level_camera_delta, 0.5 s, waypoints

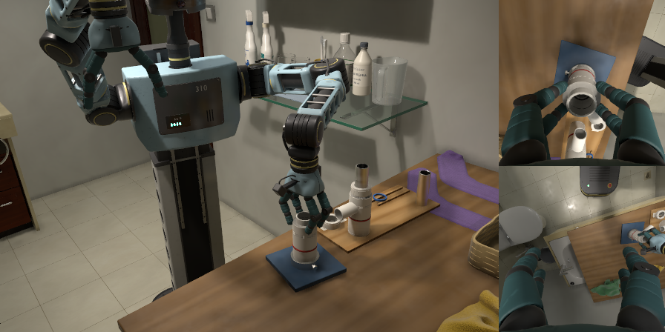R -239 213 774, 0 100 0, 93 0 36, 112, tips 19 -66 131, 19 66 131, -19 66 131, -19 -66 131. L 95 551 843, 0 100 0, -67 0 74, 37, tips 19 26 130, 19 -27 131, -19 -27 131, -19 27 131. Base. Camera 680, -2 43 90, 100 6 0

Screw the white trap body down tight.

R500500500500500500500 L499500500500501500519t499510501i500490500m500490500r500509500 B500500500
